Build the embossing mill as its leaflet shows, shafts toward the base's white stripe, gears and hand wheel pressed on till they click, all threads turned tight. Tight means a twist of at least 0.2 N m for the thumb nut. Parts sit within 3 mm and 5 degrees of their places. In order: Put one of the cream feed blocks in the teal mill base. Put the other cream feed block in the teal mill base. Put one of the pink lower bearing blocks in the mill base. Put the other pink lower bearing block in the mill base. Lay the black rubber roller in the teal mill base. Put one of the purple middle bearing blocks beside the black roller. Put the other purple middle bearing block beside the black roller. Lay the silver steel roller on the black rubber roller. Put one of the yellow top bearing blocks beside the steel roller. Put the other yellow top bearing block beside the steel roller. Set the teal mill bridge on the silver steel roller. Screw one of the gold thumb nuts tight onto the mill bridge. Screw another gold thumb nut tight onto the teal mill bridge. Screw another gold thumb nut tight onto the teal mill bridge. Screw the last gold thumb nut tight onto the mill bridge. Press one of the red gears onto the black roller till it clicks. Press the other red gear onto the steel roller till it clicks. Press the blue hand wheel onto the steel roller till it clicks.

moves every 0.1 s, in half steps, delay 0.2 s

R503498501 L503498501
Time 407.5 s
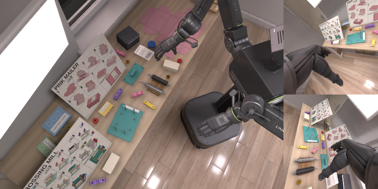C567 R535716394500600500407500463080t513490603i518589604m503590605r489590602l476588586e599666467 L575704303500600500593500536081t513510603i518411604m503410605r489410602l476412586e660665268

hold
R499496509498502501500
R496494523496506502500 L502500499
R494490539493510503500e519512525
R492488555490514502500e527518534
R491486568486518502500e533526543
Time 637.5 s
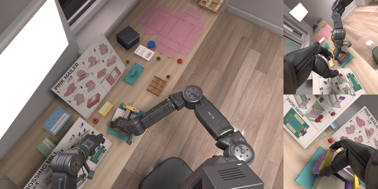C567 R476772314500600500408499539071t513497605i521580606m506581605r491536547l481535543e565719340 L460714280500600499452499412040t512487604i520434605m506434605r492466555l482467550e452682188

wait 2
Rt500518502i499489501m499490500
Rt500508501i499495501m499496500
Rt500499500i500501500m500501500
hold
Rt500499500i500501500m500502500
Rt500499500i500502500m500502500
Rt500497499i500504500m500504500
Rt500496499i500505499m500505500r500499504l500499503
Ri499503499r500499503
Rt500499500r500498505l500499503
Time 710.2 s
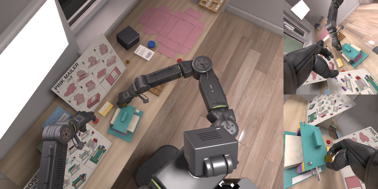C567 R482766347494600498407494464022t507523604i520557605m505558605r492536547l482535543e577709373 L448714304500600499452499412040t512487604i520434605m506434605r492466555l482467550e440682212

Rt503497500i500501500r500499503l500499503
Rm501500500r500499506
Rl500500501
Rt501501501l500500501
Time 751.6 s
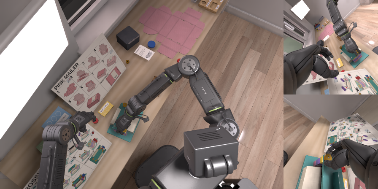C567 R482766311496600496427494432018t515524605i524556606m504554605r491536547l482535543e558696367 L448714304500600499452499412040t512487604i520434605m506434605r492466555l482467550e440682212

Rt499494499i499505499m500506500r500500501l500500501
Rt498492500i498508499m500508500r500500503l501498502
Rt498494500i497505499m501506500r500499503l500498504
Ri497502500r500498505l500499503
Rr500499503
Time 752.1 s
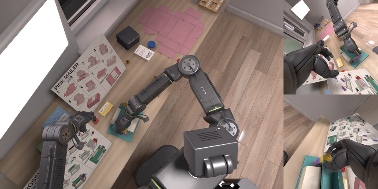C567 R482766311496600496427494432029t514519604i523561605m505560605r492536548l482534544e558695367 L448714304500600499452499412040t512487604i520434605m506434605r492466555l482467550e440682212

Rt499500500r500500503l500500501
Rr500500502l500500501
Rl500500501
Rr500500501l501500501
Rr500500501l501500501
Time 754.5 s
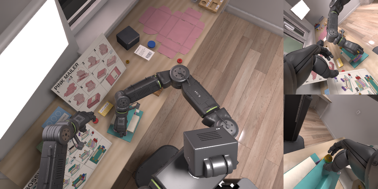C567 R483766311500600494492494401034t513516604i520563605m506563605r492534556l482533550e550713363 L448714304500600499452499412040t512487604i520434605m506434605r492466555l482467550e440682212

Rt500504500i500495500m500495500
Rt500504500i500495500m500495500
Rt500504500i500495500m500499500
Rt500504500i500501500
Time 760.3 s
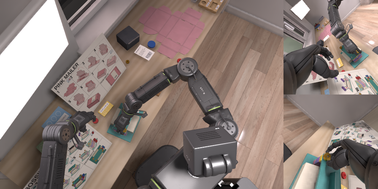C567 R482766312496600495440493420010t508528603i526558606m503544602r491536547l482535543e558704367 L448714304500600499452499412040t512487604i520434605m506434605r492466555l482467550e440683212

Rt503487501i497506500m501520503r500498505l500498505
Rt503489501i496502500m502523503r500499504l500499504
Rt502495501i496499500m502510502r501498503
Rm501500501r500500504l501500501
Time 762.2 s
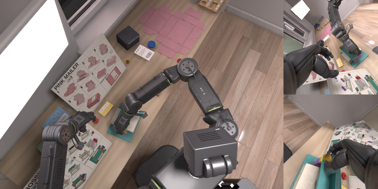C567 R482766311496600495441494420020t513522605i520558606m505554606r491534556l482532550e558704367 L448714304500600499452499412040t512487604i520434605m506434605r492466555l482467550e440683212

Rt503526489i498484495m499488493r500500497l500500498
Rt503531485i498481493m499485491
Rt502525490i498484495m500489495l501500498
Rt503527488i498482494m500489495r500500498l501501498
Rt504530486i497480493m500488494r500500498
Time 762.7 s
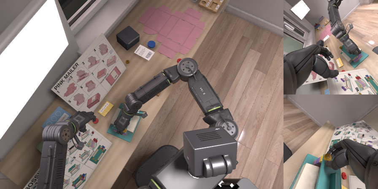C567 R482766311496600495441494420015t513526604i520556605m505550604r491534553l482533548e558704367 L448714304500600499452499412040t512487604i520434605m506434605r492466555l482467550e440683212

Rt509530484i496479491m499486492r500500498l500500498
Rm499487493r500500498l500500498
Ri497479492r500500498
Rt511528485i500479492r500501498l500501498
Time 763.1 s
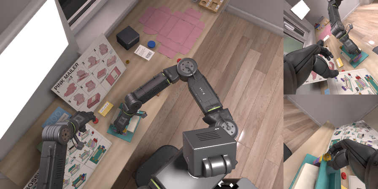C567 R481767312496600495441494420009t508530602i520555605m506549604r492534551l482533546e558704367 L448714304500600499452499412040t512487604i520434605m506434605r492466555l482467550e440683212

hold
R509498496500506500500
R510498494502518499500t511527485r500501499l500501499
R512496493502530499500
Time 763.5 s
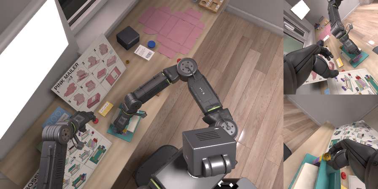C567 R481767312496600495440493420008t508531602i520555605m507548604r492534549l482534544e558704367 L448714304500600499452499412040t512487604i520434605m506434605r492466555l482467550e440683212

R512496493502536499500
R512496493500538500500t513527485i495479491r500501499
R510498494500538500500e488434481
R510496494500532500500e485446480
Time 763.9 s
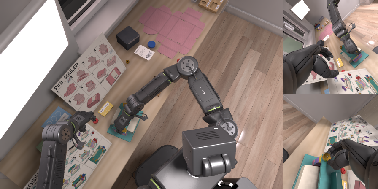C567 R481767312496600496429494430006t507531602i522554605m507547603r492535548l482535543e558698367 L448714304500600499452499412040t512487604i520434605m506434605r492466555l482467550e440683212

Rt516527485e490466487
R511496489t514527486i501477491m499493497
Rt509527485i501480492m499493497
hold
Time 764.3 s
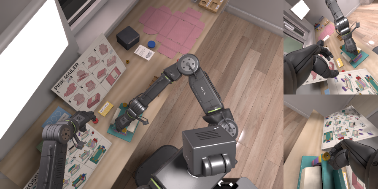C567 R481767312495600497416494445000t508534601i516553605m505541600r492536547l482535543e556688364 L448714304500600499452499412040t512487604i520434605m506434605r492466555l482467550e440682212

Rt509527484i501478491m499492495
R505498496500500500500
hold
hold
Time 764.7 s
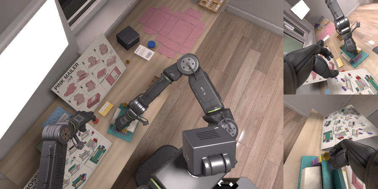C567 R481767312495600497416494446000t507535601i515553605m504540601r492536547l482535543e556688364 L448714304500600499452499412040t512487604i520434605m506434605r492466555l482467550e440683212

R507498495m500491495
R504498498
hold
Rt508528484
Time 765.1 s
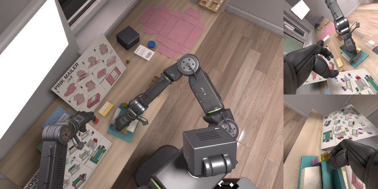C567 R481767313495600497416494446000t508535601i513551605m504541601r492536547l482535543e556688364 L448714304500600499452499412040t512487604i520434605m506434605r492466555l482467550e440683212

Rt508527484i503481492
Rt508526484
Rt504514492i504488496m499496497
R507498491t499499499i502502501m499502501
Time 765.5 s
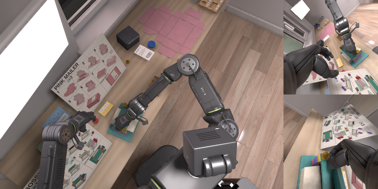C567 R481767313495600497416494446000t510536601i514550605m505541602r492536547l482535543e556688364 L448714304500600499452499412040t512487604i520434605m506434605r492466555l482467550e440682212

Rt499495500i501504501m500503501
Rt499494500i500505500m500503501
Rt499495500i500505500m500503500
Ri500503500m500503500
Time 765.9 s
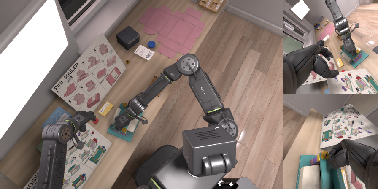C567 R480767314495600497416494446000t511535601i515548605m504543603r492536547l482535543e556688364 L448714304500600499452499412040t512487604i520434605m506434605r492466555l482467550e440683212

Rt502489502i500508500m500512501r500499503l500499501
Rt504483503i501514500m500516502l500498505
Rt505482503i502513500m501514502r500498504l500499503
Rt502491502i504504500r500499504
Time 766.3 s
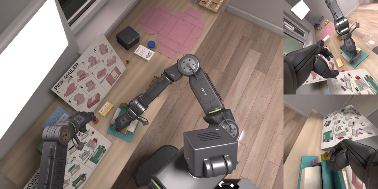C567 R481767312495600497416494446012t509528601i515556605m504549603r492536548l482535543e556688364 L448714304500600500452499412040t512487604i520434605m506434605r492466555l482467550e440683212

Rt501497501i503498500m501503501r500499504l501499502
Rt500501501i502495500r500500504l501499503
Rr500500502
Rt500502501i501498500
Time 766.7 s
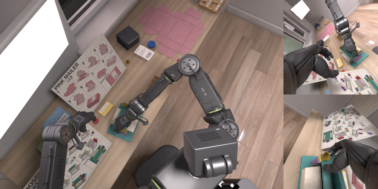C567 R481766312495600497416494446038t513514604i519566605m505563605r492534553l482533547e556688364 L448714304500600499452499412040t512487604i520434605m506434605r492466555l482467550e440682212

Rl500500501
Rt500502500m500499500
Rt500503500
hold
R503494497500498500500
R507478491498492501500t500503499
R509470490498482501500
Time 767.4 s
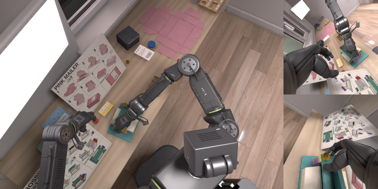C567 R481766312495600497416495446035t513514605i520563605m505562606r492534555l482533550e556688364 L448714304500600499452499412040t512487604i520434605m506434605r492466555l482467550e440682212

R510476492498468501500t500500499
R507488495500458500500t500499500
R504496498498452501500
R503498501498450501500
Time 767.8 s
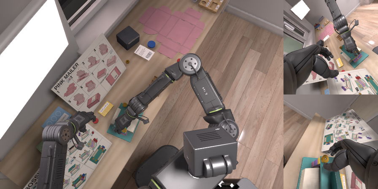C567 R482763311496600497422494438032t513517604i520563605m505562606r492534555l482533550e558688365 L448714304500600500452499412040t512487604i520434605m506434605r492466555l482467550e440682212

R503500501498450501500
R502498499500452500500
R502498499501452502500e482536492
R502498499501452502500
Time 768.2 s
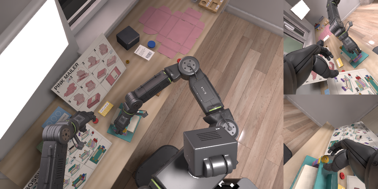C567 R482762311497600495443494418033t513516604i520563605m505562606r492534555l482533550e558701367 L448714304500600499452499412040t512487604i520434605m506434605r492466555l482467550e440682212

R502498499500450500500
R502500499500452500500
R502498499500456500500
R502498499500466500500
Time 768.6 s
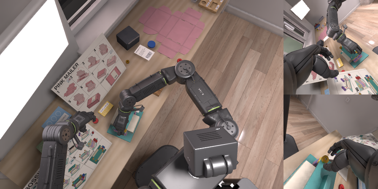C567 R482762311498600494470494405033t513516604i520563605m505562606r492534555l482533550e554707366 L448714304500600499452499412040t512487604i520434605m506434605r492466555l482467550e440682212

hold
hold
hold
hold
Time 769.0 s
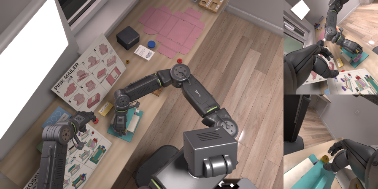C567 R482762311500600494492494401033t513516604i520563605m505562606r492534555l482533550e550710363 L448714304500600499452499412040t512487604i520434605m506434605r492466555l482467550e440682212

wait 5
R506508500 Le498492501
R508516499
R508522499
R506524500
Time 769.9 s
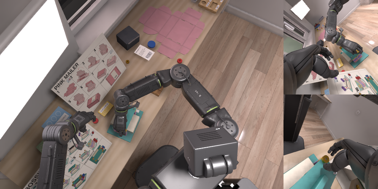C567 R482763311500600494492494401033t513516604i520563605m505562606r492534555l482533550e550710363 L448714304500600499452499412040t512487604i520434605m506434605r492466555l482467550e440682212

hold
hold
hold
hold
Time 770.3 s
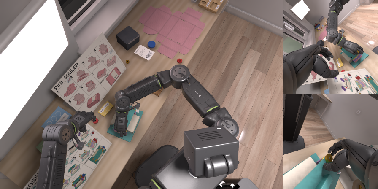C567 R483766311500600494492494401033t513516604i520563605m505562606r492534555l482533550e550712363 L448714304500600499452499412040t512487604i520434605m506434605r492466555l482467550e440681212

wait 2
Rt500503500i500498500m500497500
Rt500505500i500496500m500494500
Ri500496500
Rt500504500i500496500m500494500
Rt500504500i500496500m500499499
Rt499504500i500496500
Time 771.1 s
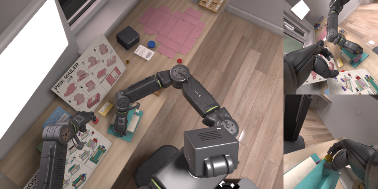C567 R483766311500600494492494401025t513520604i520559605m505558606r492534555l482533550e550712363 L448714304500600499452499412040t512487604i520434605m506434605r492466555l482467550e440681212

Rt499504500i500495500
Rt500505499i499497499m500496499
Rt502519493i498490497m500488496r500500498l500501499
R502500499t504531485i497484494m500483493l501500498
Rt505533483i497481493m499482492r500500497l501500498
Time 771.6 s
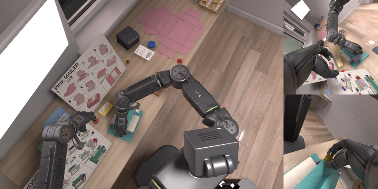C567 R483766311500600494492494401019t513525605i520556605m505557605r492534555l482533550e550712363 L448714304500600499452499412040t512487604i520434605m506434605r492466555l482467550e440681212

Rt505533482i497480492m499481491l501500498
Rt505533483r500500498l500500498
Rr500500498l500500498
Rr500500498l500500498
hold
Rt506533482i497482493m500482492r500500498l500501498
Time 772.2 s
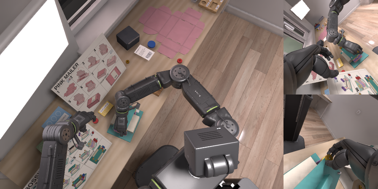C567 R483766311500600494492494400016t512526604i520554605m505555605r492534551l483533546e550712363 L448714304500600499452499412040t512487604i520434605m506434605r492466555l482467550e440681212

hold
R502498499501502502500
R504498498501514502500r499501499l500501499
R503498497499526503500
R503498497498536501500
R504498498498538501500e523486514
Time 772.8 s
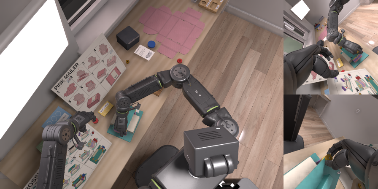C567 R483766311499600494488494401016t512526604i521555605m506556605r492534548l482534543e551712363 L448714304500600499452499412040t512487604i520434605m506434605r492466555l482467550e440681212

R502498499500538500500t507531485i497484494m498483493r500501499
R502498499500536500500t509533483i497483493m498483492
R501498497500526500500t511534482m498481491r500501499
Ri497483493r500501499
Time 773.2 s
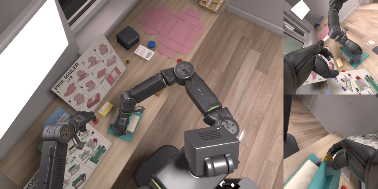C567 R483766311498600494466494406016t509526604i520554605m506556605r491535547l482535543e555709366 L448714304500600499452499412040t512487604i520434605m506434605r492466555l482467550e440681212

Rt513534482
hold
hold
R502498499500512500500t514535481
R502498499500522500500
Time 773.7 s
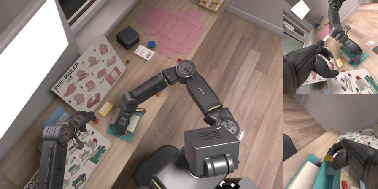C567 R483766311497600494458494410015t508526604i520553605m507555605r492536547l482535543e556708367 L448714304500600499452499412040t512487604i520434605m506434605r492466555l482467550e440681212

R502498499500520500500
Rt515535481m497481490
hold
Rt517535480
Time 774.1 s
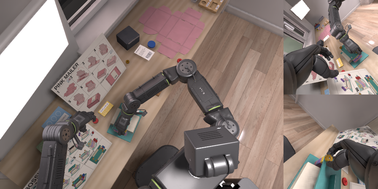C567 R483766311497600495450494413015t507526603i520553605m507555605r492536547l482535543e557706367 L448714304500600499452499412040t512487604i520434605m506434605r492466555l482467550e440681212

Ri497483493m500482491
Rt514528487i497487495m501487494
Rt505510498i499495499m501495499
Rt499499500i499500500m500501500
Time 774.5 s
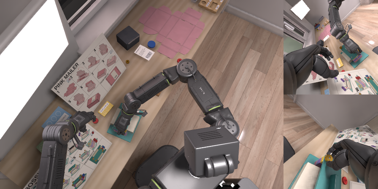C567 R483766311497600495449494414015t508526603i521553605m503555605r492536547l482535543e558706367 L448714304500600499452499412040t512487604i520434605m506434605r492466555l482467550e440681212

Rt499499500i500501500m499501500
Rt500499500i500502500m499502500
Rt501499500i500502500m500502500
Rt502494500i500506500m500505500r500499501l500500501
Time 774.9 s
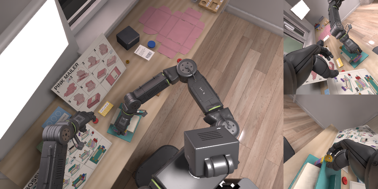C567 R483766311497600495449494414020t506523604i521555605m504557605r492536547l482535543e558706367 L448714304500600499452499412040t512487604i520434605m506434605r492466555l482467550e440681212

Rt505491500i499508500m501506500l501498502
Rt504493500i499506500m501504500r500500504l500499504
Rt503497500i499502500r500499503l500499503
Rt502500500m501500500r500499506
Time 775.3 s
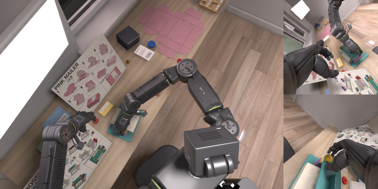C567 R483766311497600495449494414032t510517604i520562605m504562605r492535548l482534544e558706367 L448714304500600499452499412040t512487604i520434605m506434605r492466555l482467550e440681212

Rl500500501
Rr500500504l500500501
Rr500500502l500500501
Rl500500501
